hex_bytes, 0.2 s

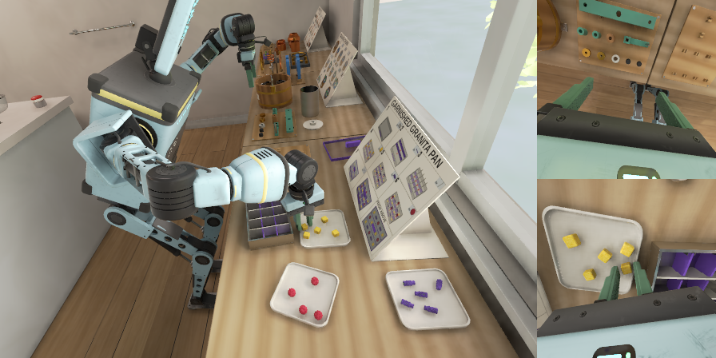R 24 633 596, 0 100 1, -93 1 -36, 24. L -121 402 1239, 1 100 0, -4 0 -100, 110. Base. Camera 659, -8 60 79, 99 13 0

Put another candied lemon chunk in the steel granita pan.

800800800800800800CCE800800800800800800000800800800
